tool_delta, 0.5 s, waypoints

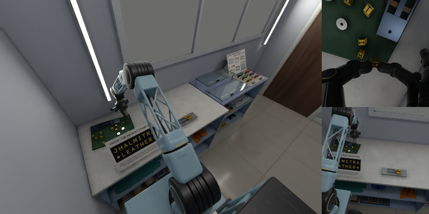R -333 861 798, 0 100 1, -68 -1 74, 8, tips 0 -18 159, 30 102 173, 0 14 159, -30 103 173. Base. Camera 1731, 0 69 73, 100 0 0

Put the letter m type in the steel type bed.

R396405491501500505492t500506496i500493503m500491496r500493503 B500500500
